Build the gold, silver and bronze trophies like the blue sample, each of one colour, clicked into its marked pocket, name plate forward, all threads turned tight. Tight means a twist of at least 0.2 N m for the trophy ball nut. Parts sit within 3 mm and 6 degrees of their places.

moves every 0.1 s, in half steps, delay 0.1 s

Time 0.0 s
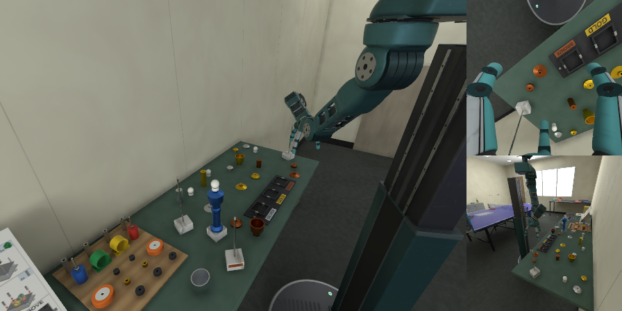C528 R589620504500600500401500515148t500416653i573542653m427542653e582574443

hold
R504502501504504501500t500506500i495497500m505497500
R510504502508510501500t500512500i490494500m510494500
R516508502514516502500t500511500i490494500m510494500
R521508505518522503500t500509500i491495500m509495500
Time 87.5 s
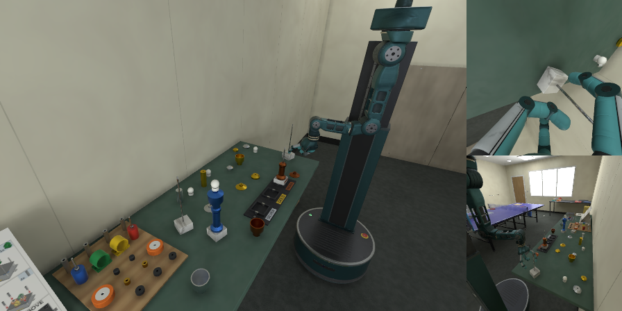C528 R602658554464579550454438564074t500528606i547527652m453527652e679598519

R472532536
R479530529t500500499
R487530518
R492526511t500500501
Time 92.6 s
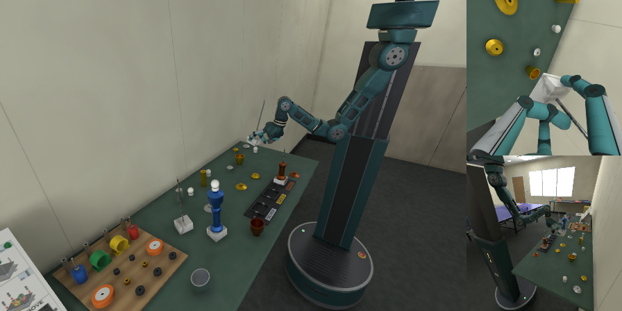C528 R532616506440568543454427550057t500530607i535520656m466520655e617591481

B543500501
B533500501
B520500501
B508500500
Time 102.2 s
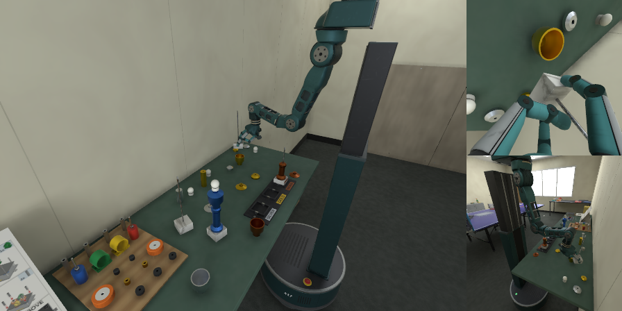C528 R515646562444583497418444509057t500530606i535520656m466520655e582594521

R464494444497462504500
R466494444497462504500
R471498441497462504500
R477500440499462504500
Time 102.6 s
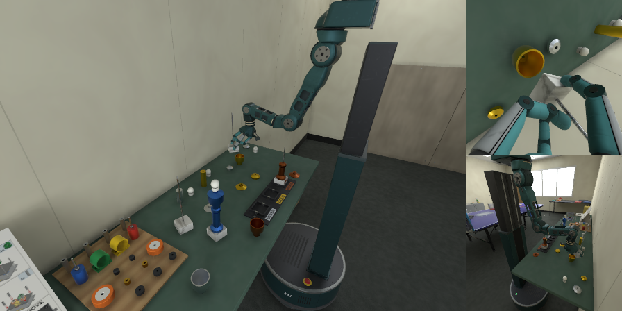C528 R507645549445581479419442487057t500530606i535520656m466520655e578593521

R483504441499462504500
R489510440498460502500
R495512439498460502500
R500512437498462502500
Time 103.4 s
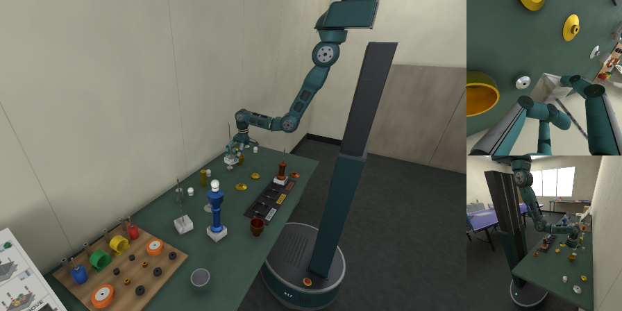C528 R503650522464579451440440447057t500530606i535520656m466520655e574593516

R510508437498460502500
R510508437498460502500
R510506437498462502500
R512506437498462502500
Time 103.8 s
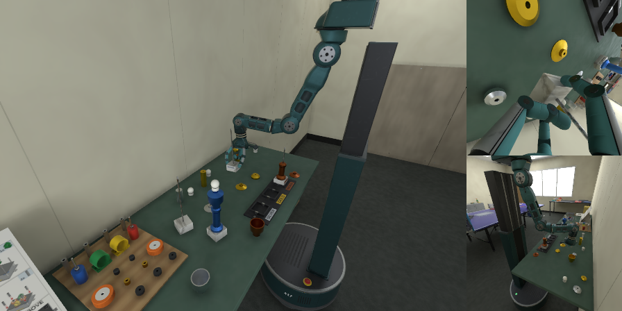C528 R505652509479579442458439433057t500530607i535520656m466520655e574593512

R512504437498462502500
R514504437498462502500
R514502437498462502500
R516502438498462502500
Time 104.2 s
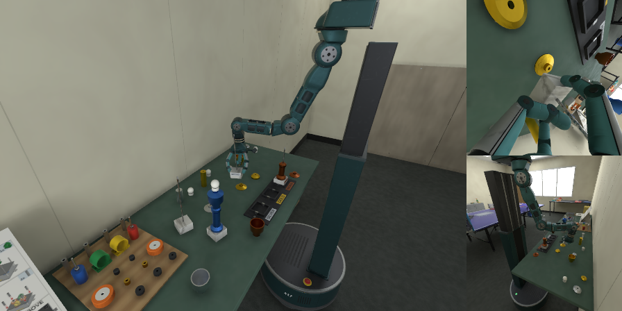C528 R508654495495578437479438425057t500530606i535520656m466520655e573593509

R516500438498462502500
R516500438498460502500
R516498438497462504500
R518498438497462504500
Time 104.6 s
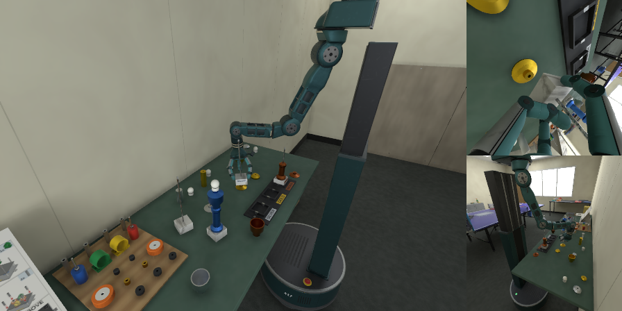C528 R512654482512577438501437422057t500530607i535520656m466520655e571593504

R519498442498464502500
R512498463498478502500
R504498486498492502500
hold
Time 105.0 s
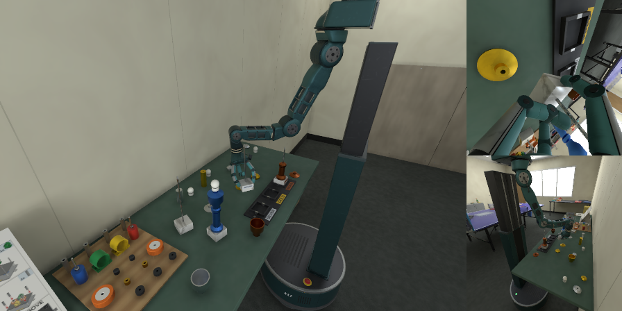C528 R516654470525577442521437425057t500530606i535520656m466520655e570592500

hold
hold
hold
R508498475498484500500
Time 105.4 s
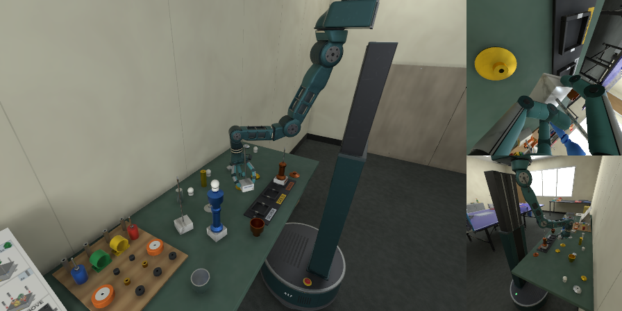C528 R516654470525577441521436426057t500530606i535520656m466520655e570592500

R516498450498468502500
R520498436497462504500
R522498437497462504500
R524498437497462504500
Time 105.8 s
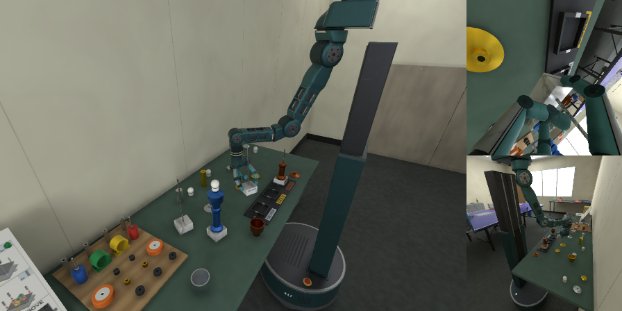C528 R519654462535577446535436432057t500530607i535520656m466520655e569591497

R524496439499462504500
R523502441499462504500
R523506443497462504500
R521510453497466504500
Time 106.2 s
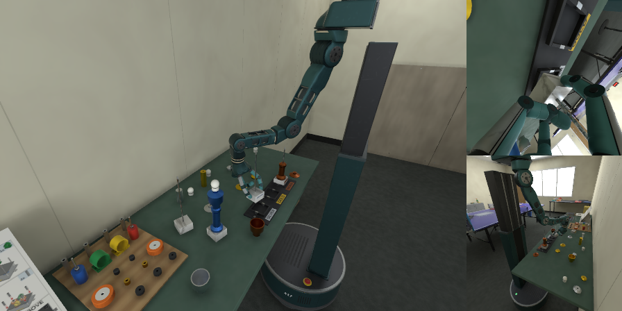C528 R524655450546578457554437444057t500530606i535520656m466520655e567590490

R518514464497472504500
R510518477499484504500
R504518490500492502500
R502512498
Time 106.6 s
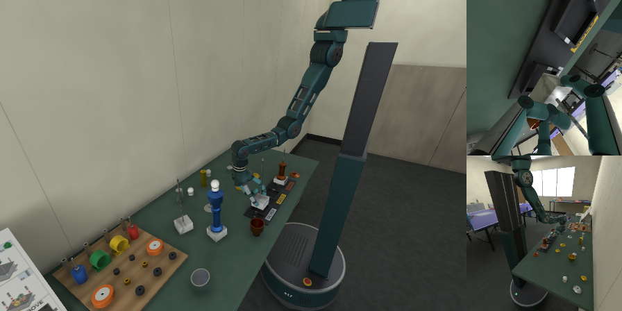C528 R528658442552579467566438457057t500530607i535520656m466520655e566588485

R500504500
R500500500
hold
hold
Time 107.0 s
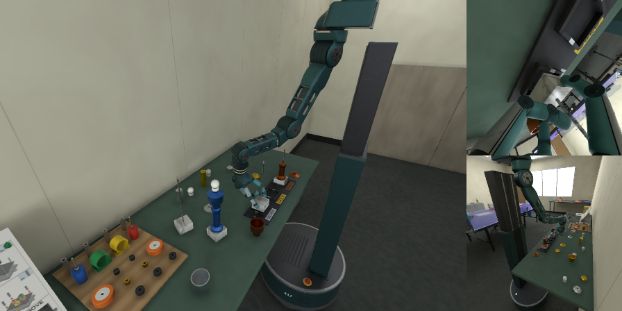C528 R528660441552579467567438458057t500530606i535520656m466520655e565588485

hold
R500498500504498503500
R500498498509496507500
R502500498513496510500
R505502497513498510500
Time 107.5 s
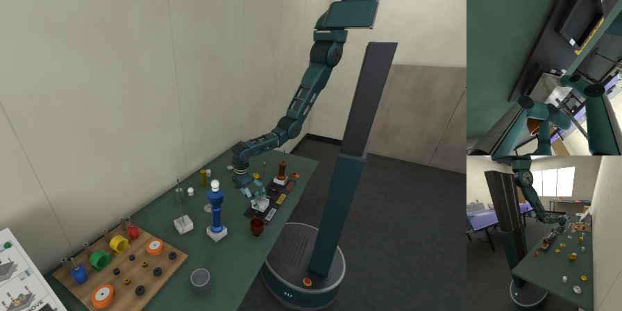C528 R528660441551581470569441457057t500530606i535520656m466520655e566588484

R503502496509500505500
R499502496
R498502500498500500500
R500502500496500501500
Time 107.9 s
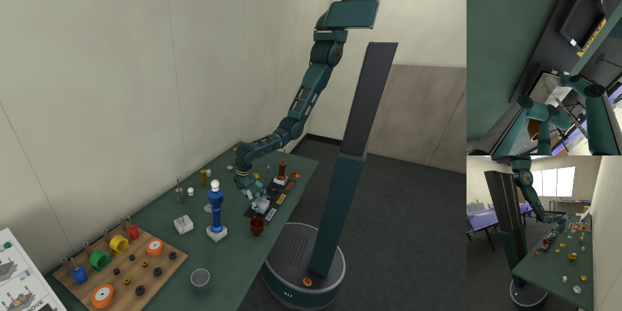C528 R528661441547585476572448454057t500530607i535520656m466520655e567588482

R504502499
R507502497496500501500
R504504499494500497500
R500508502493500493500
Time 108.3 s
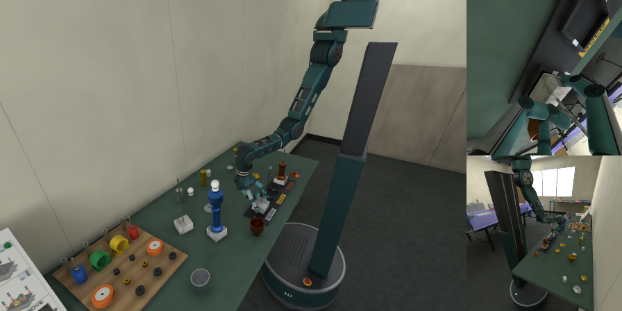C528 R529662440546585474572447455057t500530606i535520656m466520655e568589483

R497512504490500488500
R497514504488500486500
R497508504
hold
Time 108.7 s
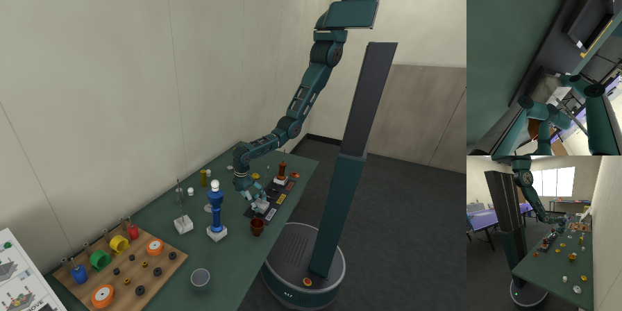C528 R528664441552580469568439459057t500530607i535520656m466520655e565587484

hold
hold
Ri511506500m487507500
Ri514508500m486508500
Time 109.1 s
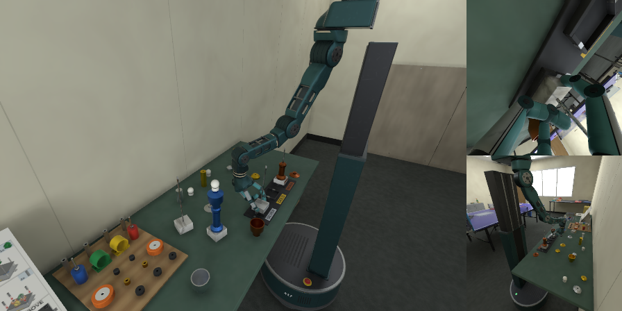C528 R528664441553579468567438459057t500530606i535520656m466520655e564587484

Ri514508500m485508500
R502502500i506503498m494504498
Ri499499498m501499498
hold
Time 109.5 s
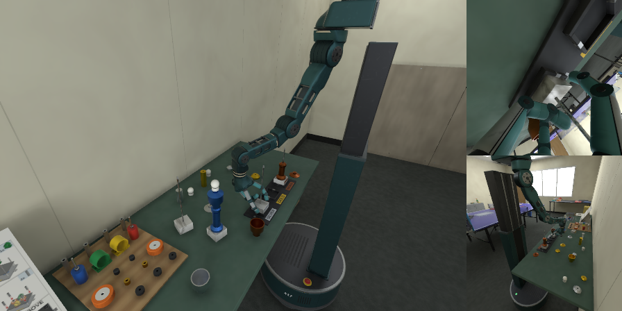C528 R528664441553579468567438459077t500530607i548528656m452528655e564587484

Ri496498498m503498499
Rm502499499
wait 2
R500488500
R502476500
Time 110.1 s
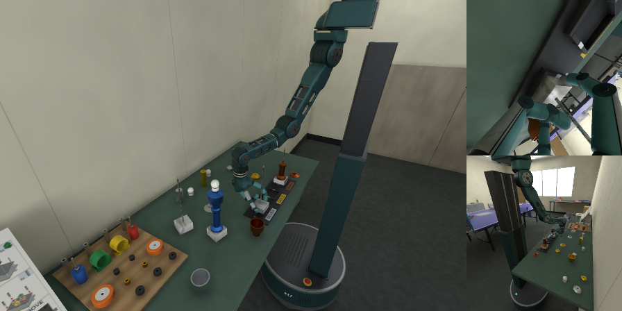C528 R528664441553579468567438459070t500530607i543525653m457525653e564587484

R502472500
R504474501
hold
R500494500
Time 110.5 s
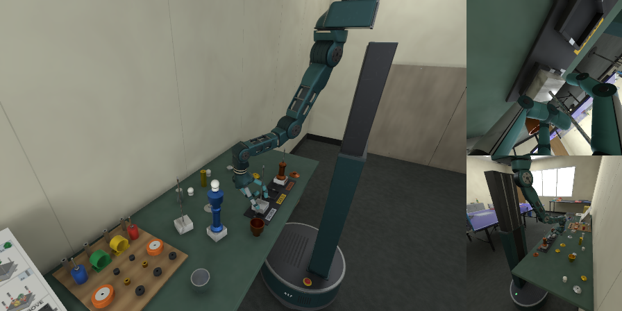C528 R529659441553579468567438459070t500530606i543525653m457525653e566588485

hold
hold
Ri492495500m508495500
Ri485492501m515492501
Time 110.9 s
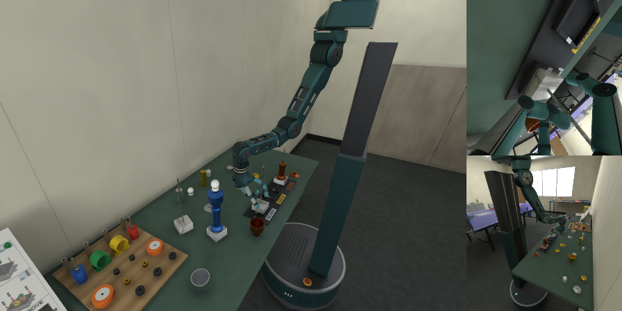C528 R529658441553579468567438459070t500530607i543525653m457525653e566588485

Ri486492500m514492500
Ri486492499m514492499
Ri490494499m510494499
hold
